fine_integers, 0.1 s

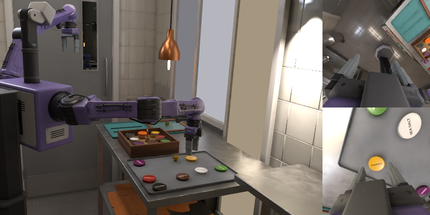R 524 -522 52, 0 0 -100, -99 -11 0, 66. L 498 309 472, 0 0 -100, 0 -100 0, 94. Base. Camera -670 -1158 561, 80 55 -22, 57 -82 4
52369,-52178,5240,23425,-20909,22,6577,49848,30942,47213,-31415,0,-4,9400,0,0,0

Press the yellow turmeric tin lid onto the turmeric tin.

52292,-52090,2720,23478,-20957,-62,6577,49866,30915,47212,-31414,1,-3,9400,9,0,1
